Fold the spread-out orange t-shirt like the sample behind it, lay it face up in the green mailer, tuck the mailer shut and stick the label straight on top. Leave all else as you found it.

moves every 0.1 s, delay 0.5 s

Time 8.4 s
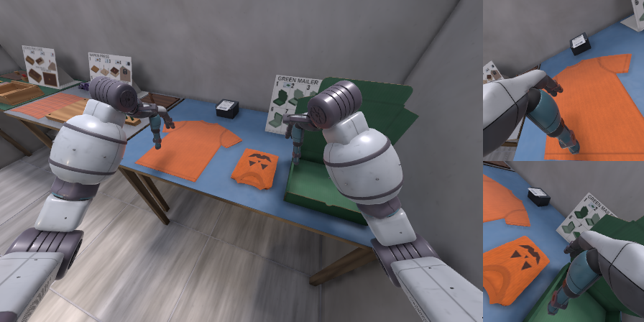C546 R551599368500600500506500600119t521486652i530630654m506630655e609621281 L419605395500600500495500400119t521514652i530370654m506370654e379614282 E503545

hold
E509502
E532507
E565514
E600521
E628527
E644531
E646531
E634529
E609523
E573515
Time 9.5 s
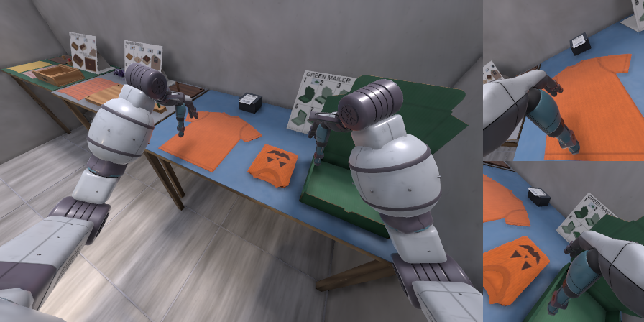C549 R584598352500600500531500595119t521486652i530630654m506630655e618620252 L463604411500600500469500405119t521514652i530370654m506370654e396613312 E518549

hold
hold
hold
hold
hold
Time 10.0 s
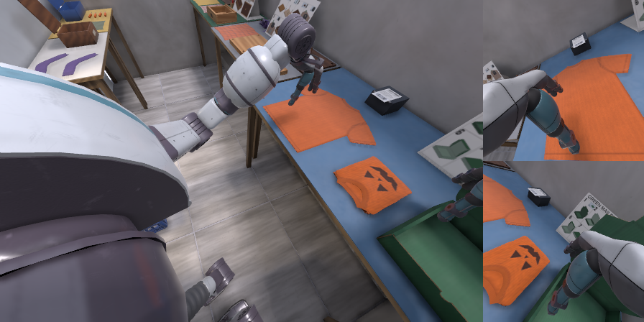C557 R640596276500600500584500555119t521486652i530630654m506630655e604618178 L584601398500600500417500445119t521514652i530370654m506370654e469611363 E557557

hold
R499500501500499500500t500501500i500499500m500499500 Lt500499500i500501500m500501500
R497500502500498500500t500504501i500496501m500496500 L501500499500501500500t500496501i500504501m500504500
R494501503500496500500t500507501i500493501m500493500 L502500498500503500500t500493501i500507501m500508500
R491501505500495500500t500509501i500491501m500490500 L502500496500504500500t500491501i500509501m500510500
R487501507500493500500t500510500i500490500m500489500 L503500495500505500500t500490500i500510500m500511500
R483501510500491500500t500511500i500490500m500489500 L504500494500507500500t500490500i500510500m500511500
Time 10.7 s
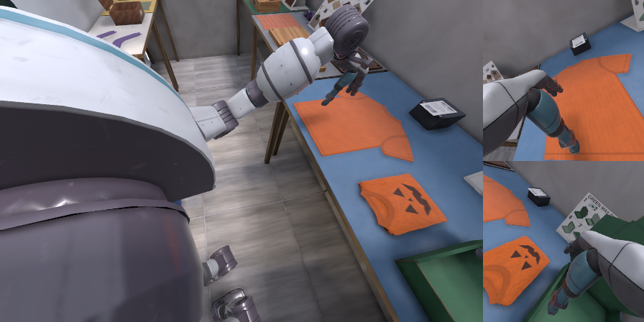C558 R644595264500600500588500547119t521486652i530630654m506630655e599617169 L598601390500600500412500453119t521514652i530370654m506370654e481610366 E562558

R480502511500488500500t500511500i500490500m500489500 L505500493500509500500t500489500i500510500m500511500
R477503513500486501500t500511500i500490500m500489500 L505501492500510500500t500489500i500510500m500511500
R475502514500485501500t500511500i500489500m500489500 L506501491500510500500t500489500i500511500m500511500
R473502515500485500500t500511500i500490500m500489500 L506500490500511500500t500489500i500510500m500511500
R473502515501484500500t500511500i500490500m500489500 L507499490500512500500t500489500i500511500m500511500
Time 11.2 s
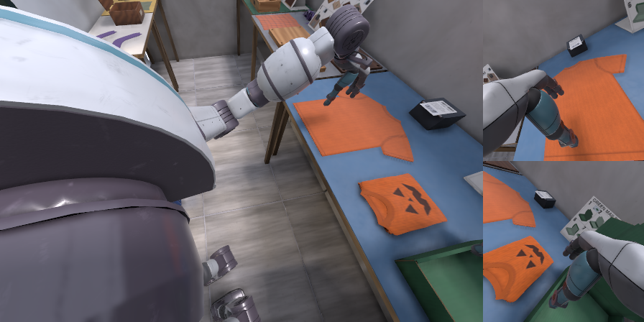C558 R638596267501600500583499556095t522500653i530615655m506616654e598618169 L600601388500600500408500460094t522500653i530385655m506384654e482610366 E562558

R473503516501484501500t500510500i500489500m500489500 L507500490499512500500t500490500i500511500m500511500
R473503516500484501500t500509500i500495500m500495500 L507501490499511500500t500491500i500505500m500505500
R473503516500484501500t500502500i500495500m500495500 L506501490500511500500t500498500i500505500m500505500
R472503516500484501500t500502500i500496500m500496500 L506500490500512500500t500498500i500504500m500503500
R473503515501484501500t500498500i500498500m500499500 L506500490500512500500t500497500
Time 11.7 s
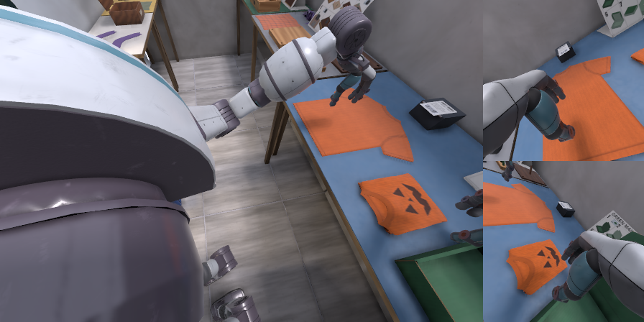C558 R627597273501600500568499573065t522515653i530600655m506600655e596620171 L602601384500600501403500475065t522485653i530400655m506400655e483609366 E562558

R473502515500484500500t500505499i500496499m500499499 L507500490499511500500t500496499i500504499
R473503515500484500500t500501500i500499500m500499500 L507500490499511500500t499500500i500500499
R473502516500484501500i500498500m500499500 L507500490500512499500t500499500i500501500
R473503516501484501500t500505500i500496500m500498500 L506501490500512499500i500498500
R473502516500484501500t500501500i500501500m500499500 L506500490500511500500t500499500
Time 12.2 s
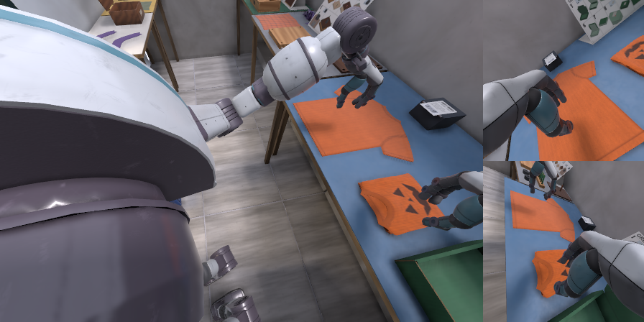C558 R613599281500600500545500589046t522524653i530590655m506590655e595621175 L606601379500600500400500495046t522477653i530410655m506410654e486608366 E562558

R472503515500484501500t500501500i500502500m500500501 L507500490499511500500i500499500
R473503515500484501500m500501500 L507500490500511500500
R473503515500484500500 L507502490500512500500
R473502516500484500500 L506500490500512500500
R472502516501484501500 L506499490499511500500
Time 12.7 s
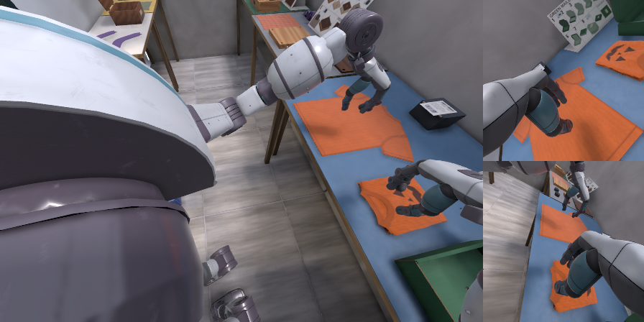C558 R600600288500600500519500598040t522527653i530587655m506589654e595622180 L609602374500600500401500515042t521474653i530411654m506410654e490607366 E562558

R473503516501484501500 L506500490500511500500
R473503515500484501500 L507501490500512500500
R474503515500484500500 L507500490500511500500
R475502514500486501500 L506500491499510500500
R478502512500488501500 L505500492500509500500
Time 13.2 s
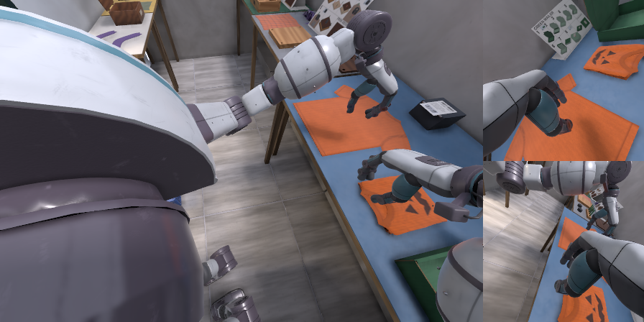C558 R586601296501600500491501600042t522527653i530589655m506590654e595622188 L612602369500600500406500535043t521474653i530410654m506410654e495605366 E562558

R482501510500489501500 L504500494500508500500
R486501508500491500500 L504500495500506500500
R489501507500493500500e505494505 L503500495500505500500
R492501504500496500500e509491499 L502500497500503500500
R495501502500497500500e510491496 L501500498500502500500
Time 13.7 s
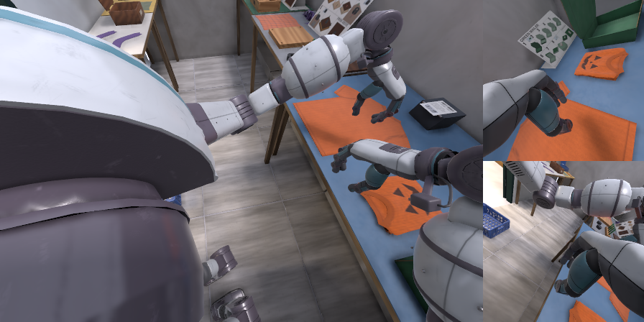C558 R573602304500600500465500594042t522527653i530589655m506590654e594621197 L615602364500600500414500552043t521474653i530410654m506410654e500603365 E562558

R498500501e506495497
Re502499498
hold
R500500500
hold
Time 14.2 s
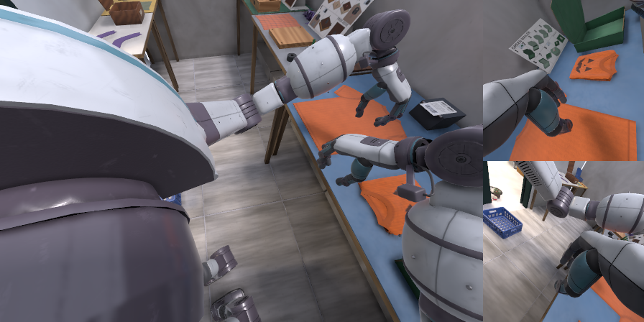C558 R567603307501600500453501588042t522527653i530589655m506590654e596618200 L617602361500600500420500559042t521474653i530410654m506410654e503603364 E562558

E493500
E472497
E439492
E404487
E373484
E354481
E348481
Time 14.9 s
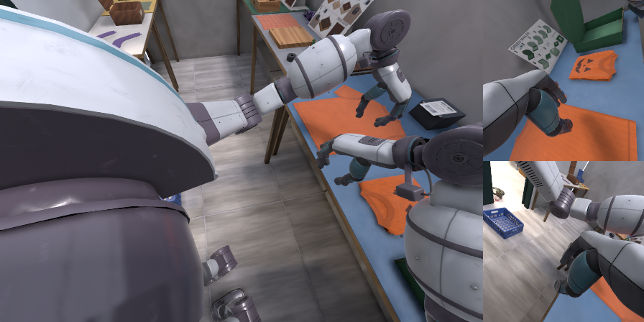C558 R566603308500600500452501587042t522527653i530589655m506590654e597618200 L616602362500600500419500559042t521474653i530410654m506410654e501603364 E561558

E357482
E379484
E412489
hold
hold
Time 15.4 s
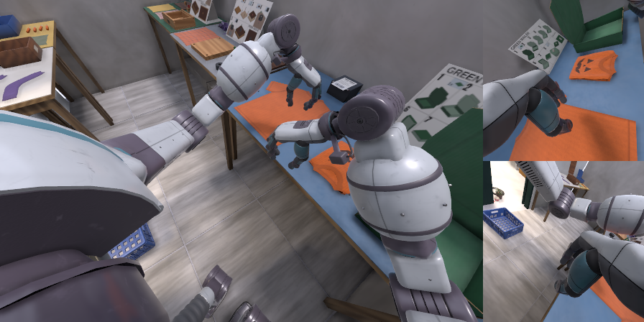C554 R520604330500600500414501551042t522527653i530589655m506590654e602619253 L535603402500600500400500510042t521474653i530410654m506410654e436604345 E531554

hold
hold
hold
hold
hold
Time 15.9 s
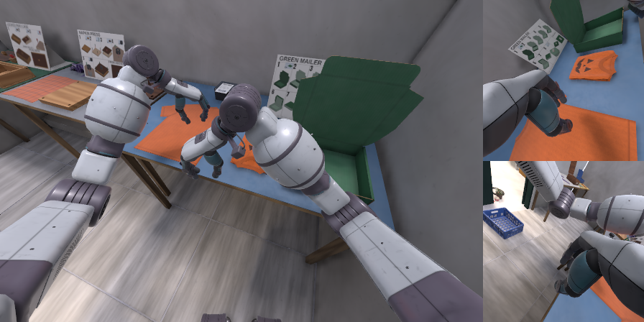C550 R470605325501600500400501501042t522527653i530589655m506590654e579620299 L447604395500600500409500459042t521474653i530410654m506410654e389605297 E501550

B500501499
B502504496
B504510491
B507516485
B510522480
B513527475
B515532471
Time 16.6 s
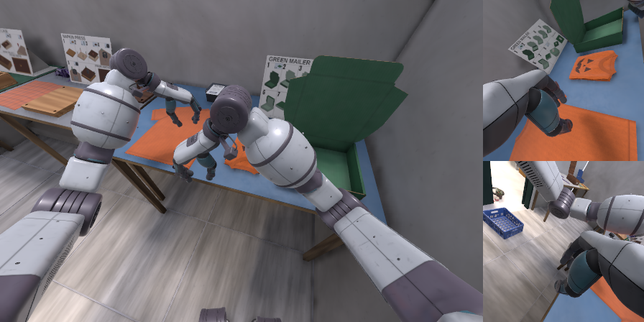C550 R469605325500600500400500499042t522527653i530589655m506590654e578620301 L444604394500600501410500457042t521474653i530410654m506410654e388605295 E500550

B516535468
B517537466
B517538465
B518538464
B518538464
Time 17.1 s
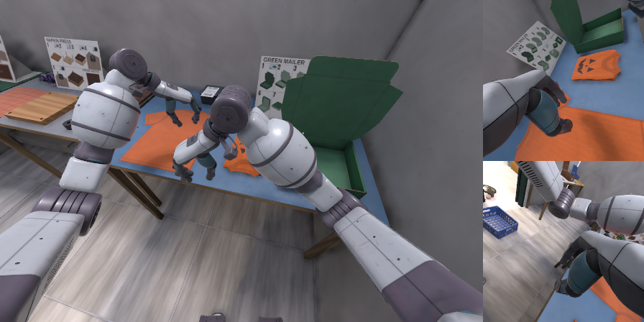C550 R469605325500600500400500500042t522527653i530589655m506590654e578620301 L445604394500600501410500457042t521474653i530410654m506410654e388605293 E500550

B517536466
B515534469
B514530472
B512526476
B509521481
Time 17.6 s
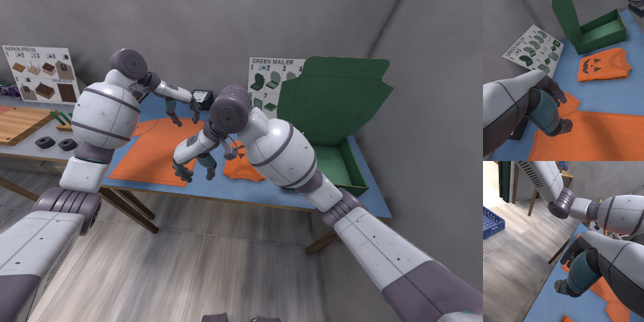C550 R469605325500600500400500499042t522527653i530589655m506590654e578620301 L445604394500600500410500457042t521474653i530410654m506410654e388605295 E500550

B506515486
B504509491
L501499499500500500500
B500503500
B500505501
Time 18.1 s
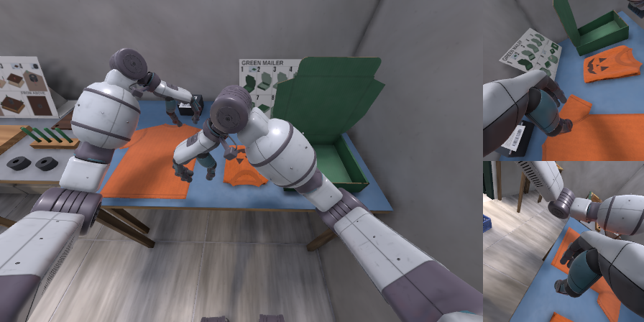C550 R469606325501600500400501499042t522527653i530589655m506590654e579620300 L445604394500600500410500457042t521474653i530410654m506410654e389605294 E500550

B500510500
B500514500
B500518500
B500521500
B500525500
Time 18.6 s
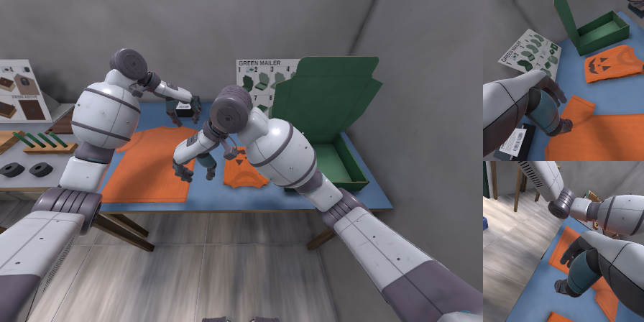C550 R468605325500600500400500500042t522527653i530589655m506590654e577620300 L444604394500600500409500457042t521474653i530410654m506410654e387605295 E500550

B500528500
B500530500
B500532500
B500535500
B500537500
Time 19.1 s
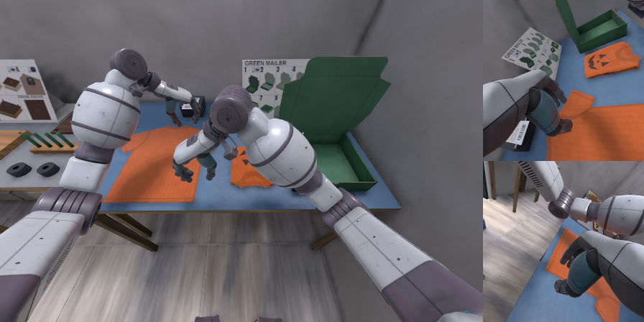C550 R469605325500600500400500499042t522527653i530589655m506590654e578620300 L444604394500600500410500457042t521474653i530410654m506410654e388605295 E500550

B500539500
B500540500
B500542500
B500542500
B500543500
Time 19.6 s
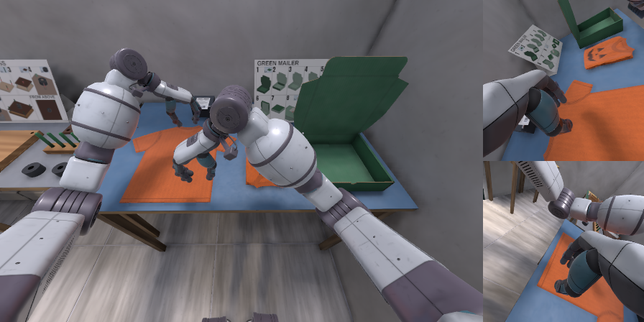C550 R469605325500600500400500499042t522527653i530589655m506590654e578620300 L444604394500600500410500457042t521474653i530410654m506410654e388605295 E500550

B500542500
B500542500
B500542500
B500541500
B500539500
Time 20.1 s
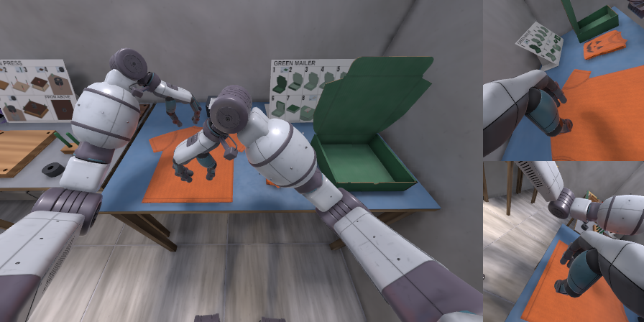C550 R469605325500600500400500499042t522527653i530589655m506590654e580620300 L445604394500600500410500457042t521474653i530410654m506410654e390605295 E500550

B500537501
B500536501
B500533500
B500531500
B500528500
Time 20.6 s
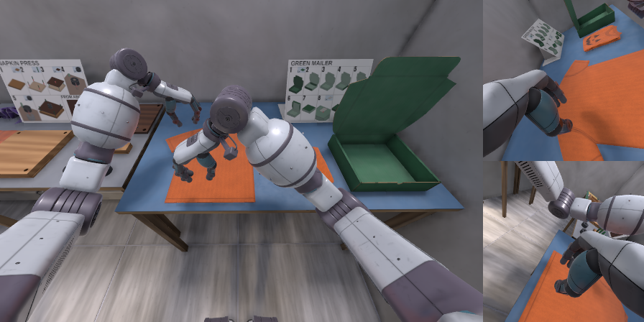C550 R469605325501600500400501499042t522527653i530589655m506590654e578620300 L445604394500600500410500457042t521474653i530410654m506410654e388605295 E500550

B500525500
B500521500
B500518500
B500514500
B500511500
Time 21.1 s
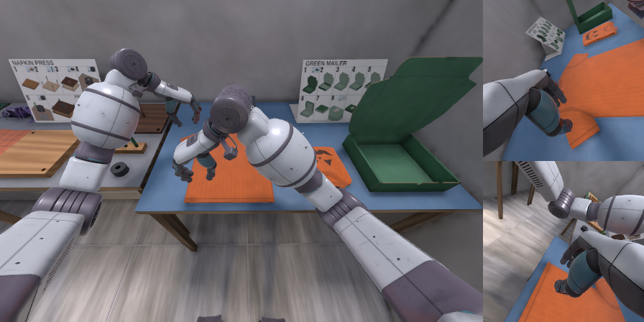C550 R469605325501600500400501499042t522527653i530589655m506590654e578620300 L445604394500600500410500457042t521474653i530410654m506410654e388605295 E500550

B500507500
hold
hold
hold
R501505499 L503505502500502500500
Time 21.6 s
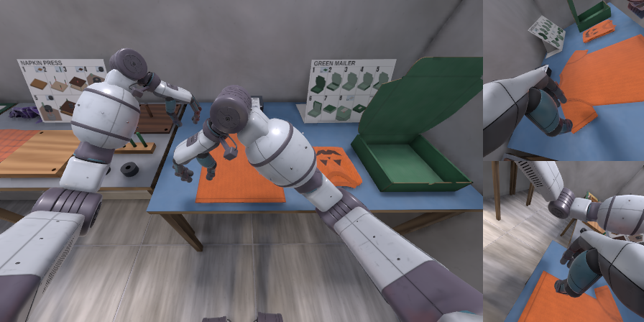C550 R469605325501600500400501499042t522527653i530589655m506590654e578620300 L445604394500600500410500457042t521474653i530410654m506410654e388605295 E500550

R500512497 L504511504500505500500
R500521496 L507521507500508500500
R500527495 L509526509500510500500
R501531496 L510531509500512500500
R501532496 L508531507500512500500
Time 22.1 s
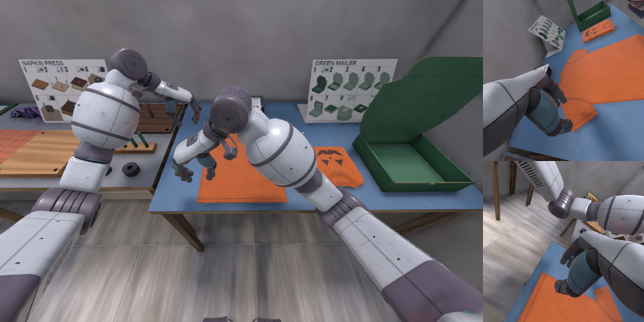C550 R469607324500600500400500499042t522527653i530589655m506590654e578620300 L445605395500600500409500459042t521474653i530410654m506410654e388605295 E500550

R501531498500500501500 L505533505500510500500
R500529498 L503532503500507500500
R500524500 L502527502500504500500
R500517500 L501519501500502500500
R500509500 L500510500
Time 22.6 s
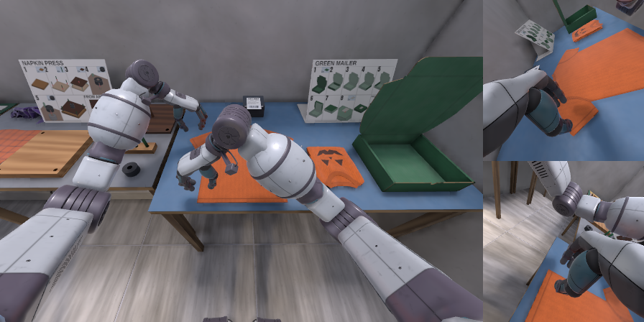C550 R469620322501600500400501499042t522527653i530589655m506590654e582626293 L449619398500600500403500476042t521474653i530410654m506410654e393606298 E500550

hold
hold
hold
hold
hold
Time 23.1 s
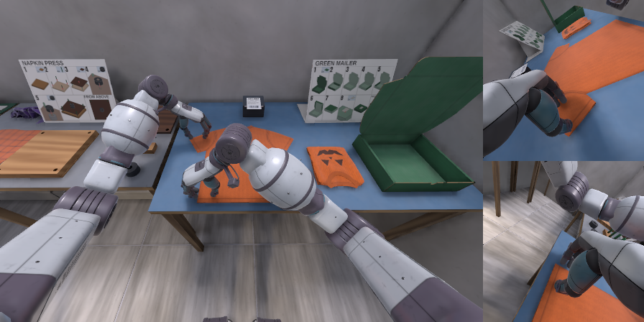C550 R469629322500600500400500499042t522527653i530589655m506590654e585629287 L450629399500600500402500482042t521474653i530410654m506410654e395609297 E500550

R500501500 L500501500
R500503500 L500503500
R500504500 L500504500
R500503500 L500504500
R500503500 L500503500
R500503500 L500503500
R500503500 L500503500
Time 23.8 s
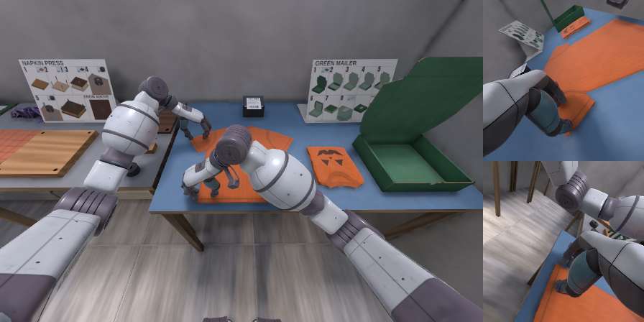C550 R469630322500600500400500499042t522527653i530589655m506590654e585630287 L450630399500600500402500482042t521474653i530410654m506410654e395609297 E500550

R500503500 L500503500
R500503500 L500504500
R500503500 L500504500
R500503500 L500504500
R500504500 L500503500
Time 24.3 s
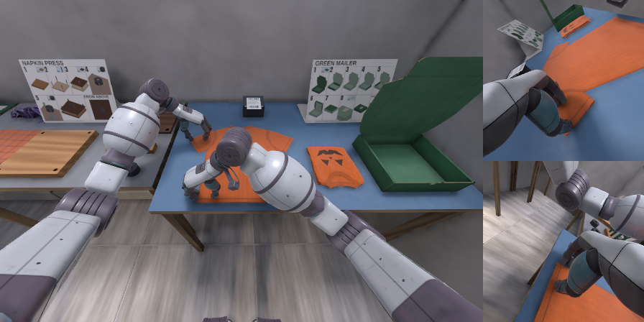C550 R469632322500600500400500499042t522527653i530589655m506590654e585630286 L450632399500600500402500482042t521474653i530410654m506410654e396610296 E500550

R500504500 L500503500
L500504500
hold
hold
hold
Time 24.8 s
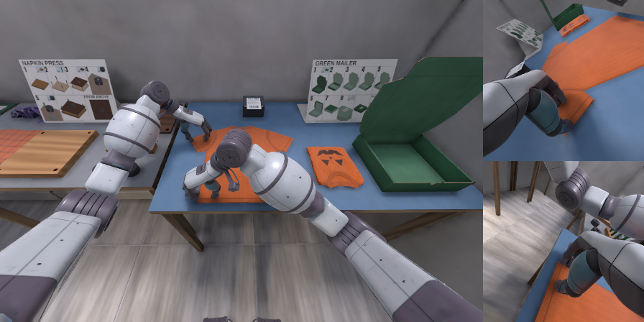C550 R469633322500600500400500499042t522527653i530589655m506590654e586630286 L450633399500600500402500482042t521474653i530411654m506410654e396610296 E500550

Rt500503500i500496500m500497500 Lt500497500i500503500m500503500
R501503500t500505500i500495500m500496500 L501504501t500495500i500504500m500505500
R503503500i500495500m500496500 L502504501i500504500
R503503501i500494500m500496500 L503504501t500496500i500504500m500505500
R503503501t500504500i500494500m500496500 L503503501t500496500i500504500m500505500
R503503501t500504500i500494500m500496500 Lt500496500i500504500m500505500
R503503500i500494500m500496500 L502504501t500496500i500504500m500505500
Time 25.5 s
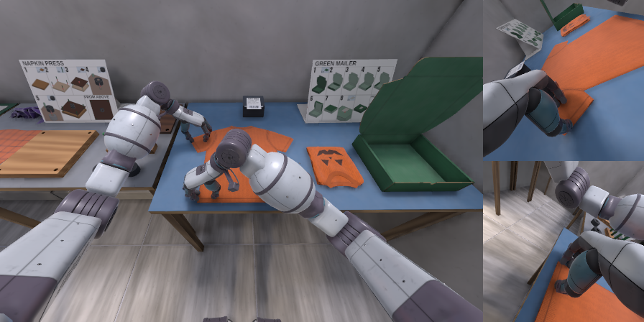C550 R469633322500600500400500500039t521528653i530587655m506587654e586630286 L450633399500600500402500482039t521472653i530412654m506413654e396610296 E500550

R503503501t500504500i500494500m500496500 L503504501t500495500i500504500m500505500
R503503501t500504500i500494499m500496500 L503504501i500504500m500505500
R503504501i500494499m500496500 L503504501t501495500i500504500m500505500
R503504501t500504500i500495500m500496500 L503503501t501495500i500504500m500505500
R503503501t500504500m500496500 L503504501t500495500i500504500m500505500
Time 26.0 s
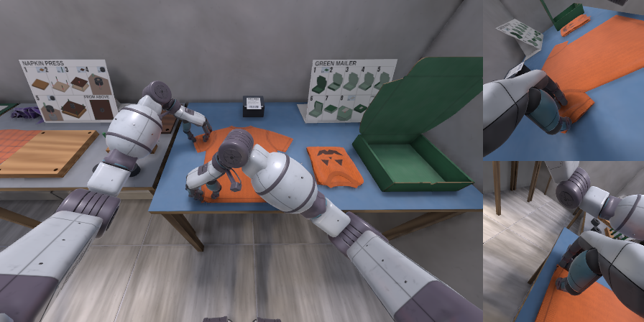C550 R470633322500600500400500499026t521534653i530578655m506581654e587630286 L451633400500600500402500482028t521468653i530418654m506420654e396610297 E500550

R504503501i500496500m500496500 L503504501t500495500i500504500m500505500
Rt500504500i500495500m500496500 L503504501t500495500i500504500m500505500
R503504501t500504500i500495500m500496500 L503504501t500494500i500504500m500505500
R503503501i500495500m500496500 L503504501t500494500i500504500m500505500
R503504501t500504500i500494499m500496500 L503504501t500494500i500505500m500506500
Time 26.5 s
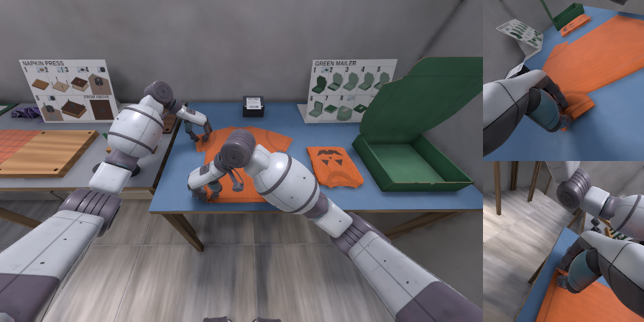C550 R472633322500600500400500499013t521539653i530570655m506575654e588630285 L453633400500600500402500482015t521462653i530425654m506427655e397610297 E500550

Rt500504500m500495500 Lt501494499i500505500m500506499
Rm500495500 Lt501493499i500505500m500505499
R501503501t500499500i500497499m500495500 Lt500493499i500505500
Rt500499500m500495500 Lt500498499i500506499
R501504501m500494500 Lt501493498i500504499
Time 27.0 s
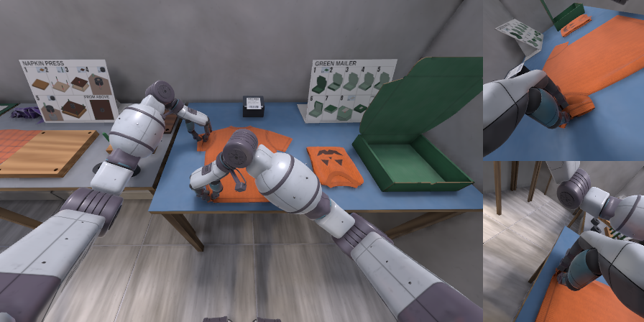C550 R473633322500600500400500499002t521544653i530565655m506569654e590630285 L454633400500600500402500482001t521455654i530432655m506435655e398610298 E500550

Rt501511497i500492497m500498498 Lt502482494i500511496m500507497
Rt502521493i499485494m500496496 Lt503472490i499516493m501509495
Rt503529489i499480491m501494495 Lt504469488i499519492m501510495
hold
hold
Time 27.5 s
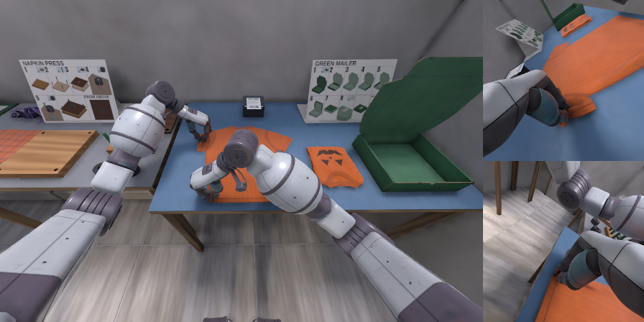C550 R473633322500600500400500499000t521544653i530564655m506562655e590630285 L454633400500600500402500482000t521455654i530435655m506437655e398610298 E500550

Rm500494497 Lt503470488m501510495
hold
R500502501 L500502500500501500500
R500501501 L500500500500501501500
R501498500500500502500 L502495500500502501500
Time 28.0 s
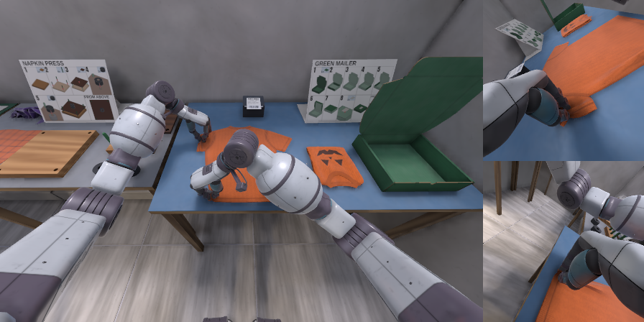C550 R473633322500600500400500499000t519546653i525564655m506562653e590630284 L454633400500600500402500482000t522453654i533436655m506438655e398610298 E500550

R502494500500500503500 L504488500499502502500
R503491500500500504500 L506481500499503503500
R504490500500500504500 L508478500500503503500
R505491500500500505500 L510477500500503503500
R505492500500500505500 L511479500499503503500
R506493500499500505500 L514479500499503504500
R507494500499500505500 L517480500499503504500
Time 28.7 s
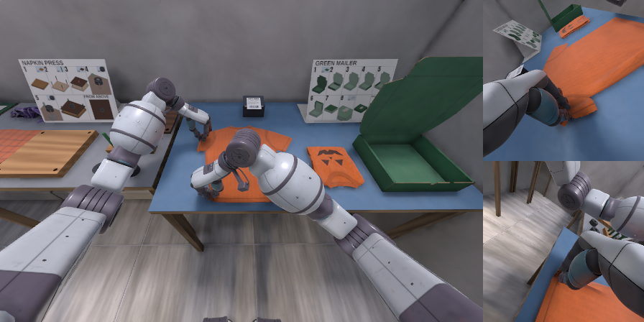C550 R474631322496600500400496499000t519546653i525564655m506562653e591630283 L456629400497600499401497485000t522453654i533436655m507438655e399608300 E500550

R507496500500500505500 L520481500500503504500
R507497500500500504500 L521483500500503503500
R507497500500500504500 L521487500499503504500
R506497500500500505500 L522489501499503504500
R506499500500500505500 L524492500500504504500
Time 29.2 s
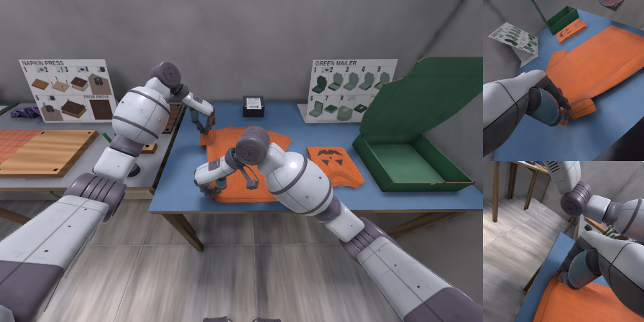C550 R477626322487599499401487499000t519546653i525564655m506562653e595631280 L462617400491600499401491491000t522453654i533436655m507438655e402602306 E500550

R507499501500500505500 L525492500500504504500
R506499500500500504500 L523494500500503504500
R506499500500500504500 L521495500500502504500
R504500500 L515499500500502503500
R502501500500500502500 L511499500
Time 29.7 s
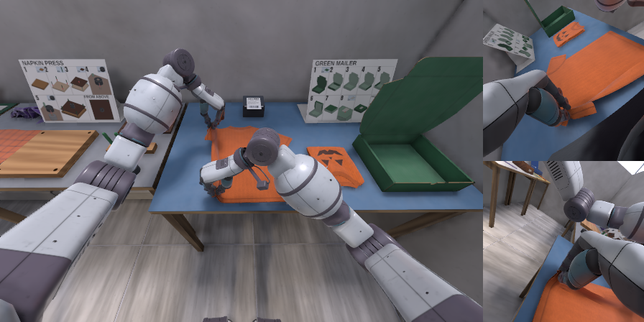C550 R480625322479598500402479499000t519546653i525564655m506562653e599632276 L473611400484599500401484496000t522453654i533436655m507438655e409598312 E500550

R501501500
L501500500
L500500500
hold
hold
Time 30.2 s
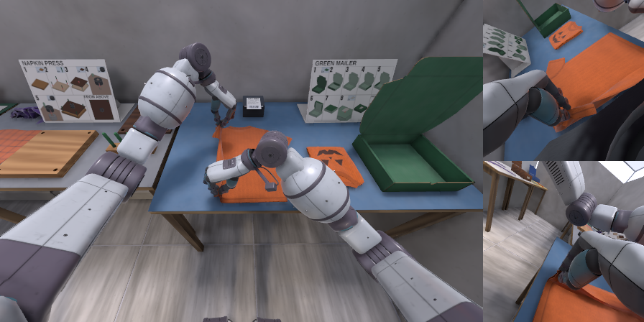C550 R481625322475597500403475499000t519546653i525564655m506562653e602633272 L481610400479598500402479500000t522453654i533436655m507438655e415595316 E500550

hold
L502500500500501501500
R501500500500500501500 L505500500
R503500500500500503500 L511501500500501502500
R506500500500501504500 L515503500500501503500
R507501500500501505500 L520504500500502504500
R508502500500500505500 L521505500500502505500
R507502500500500506500 L522506500500503505500
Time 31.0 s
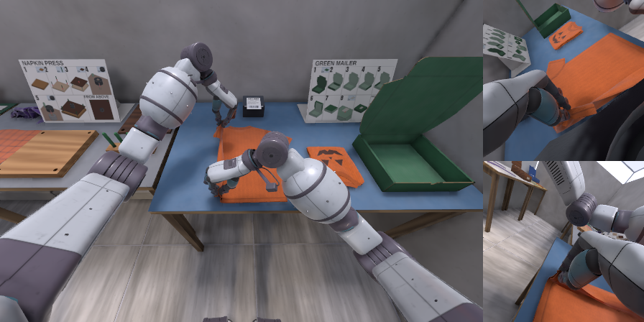C550 R482625322474597500403474499000t519546653i525564655m506562653e602633271 L482610400479598500402479500000t522453654i533436655m507438655e417595317 E500550

R508502500500500506500 L521508500500503505500
R508503500500500506500 L520509499501503505500
R508504500500500506500 L520511499501503505500
R507504500500500506500 L520512500501502504500e510493506
R508505500500500505500 L519514500500502504500e505489507
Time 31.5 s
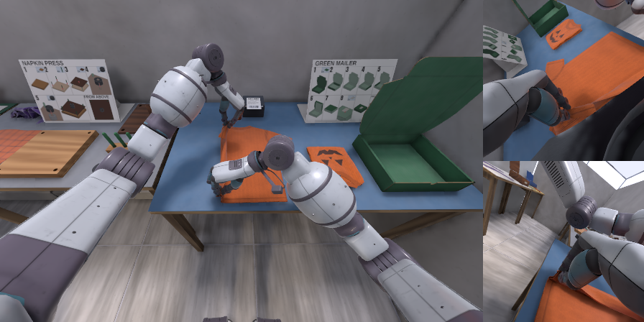C550 R484625322467594500406467499000t519546653i525564655m506562653e606634265 L490611400473596501404473503000t522453654i533436655m507438655e423593320 E500550

R508505501500500505500 L517516500500503504500e502486507
R508506500499500506500 L516518499500503504500e502487506
R507506500500500506500 L515517500501503503500e502487506
R507506500500500506500 L513518500501502503500e503489506
R505506500500500505500 L510517500500502503500e505494503
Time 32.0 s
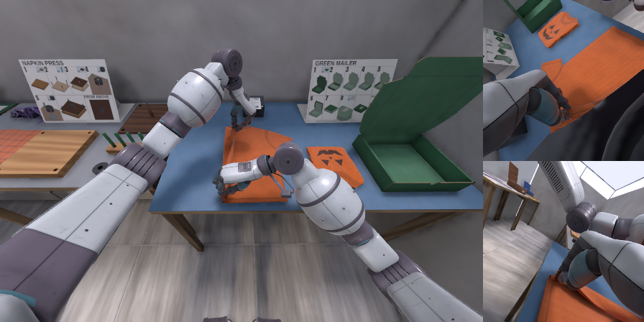C550 R487626322457590500410457499000t519546653i525564655m506562653e610636258 L500617400465594503407465507000t522453654i533436655m507438655e429590323 E500550

R504506500500500504500 L508515499500502503500e507499502
R503504500500500503500 L505511499
R502503499 L503506500
L501502501
hold
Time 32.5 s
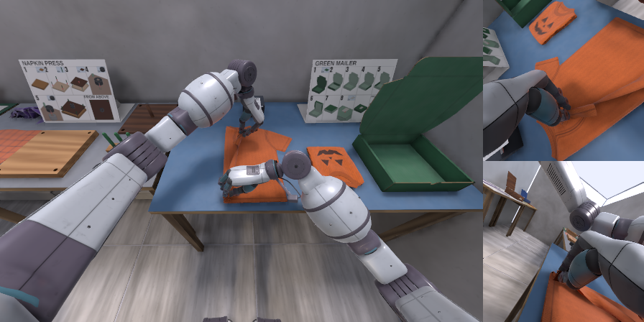C550 R491629322448585499415448500000t519546653i525564655m506562653e612638250 L507626400458591505410457511000t522453654i533436655m507438655e431584326 E500550

L500501500
hold
hold
hold
hold
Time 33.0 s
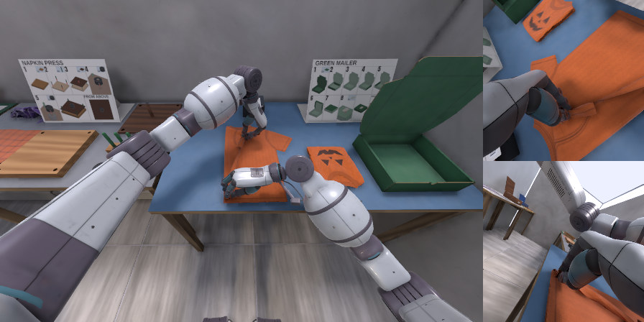C550 R492630322446584500416446500000t519546653i525564655m506562653e612638248 L509629400457590506411456512000t522453654i533436655m507438655e433585326 E500550

Rt505524491i503482493m501496498 Lt502473490i496515493m500507496
R499500500t504509496i504497497m500508500 L499499500t501490495i498497499m499494498
R498499500t503489500i504517501m500516501 Lt500511499i499483500m499485500
R497498500t502481501i503524500m500521502 L498498500t501521500i500479500m500479500
R496497500t501477502i502523500m500516501 L498498500t500526501i499481499m501483500
R496497500t500487500i501512499m500513500 L497498500t500514500i499488499m500485500
R496499500t500491500m500507500 L497499500i500495500m500492500
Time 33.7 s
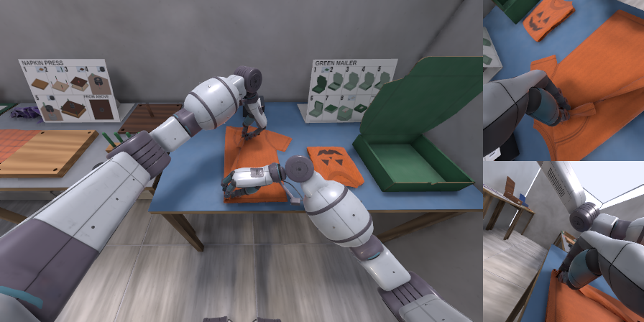C550 R492630322446584500416446500000t519546653i526565655m506563653e612638248 L509629400457590506411456512000t521452653i530434655m506437654e433585325 E500550

R497499500t500493500 L497499500
R497499500t500494501 L498498500
R496498500t500495501 L498498500
R496498500 L498498500
R496499501 L497498500
